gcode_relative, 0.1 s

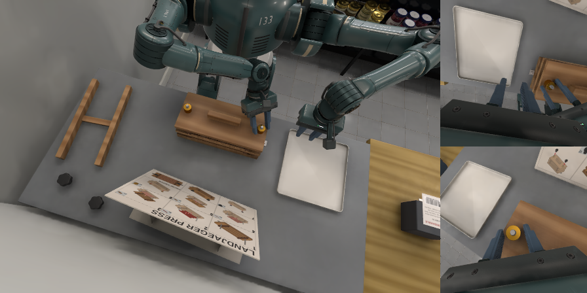R 350 132 113, 46 32 -83, 58 -82 0, 41. L 387 258 201, 0 0 -100, -12 -99 0, 30. Base. Camera 729 18 835, -36 -2 -93, -20 98 6

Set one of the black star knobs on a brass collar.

T1 G91 G1 X0.5 Y-2.1 Z15.0
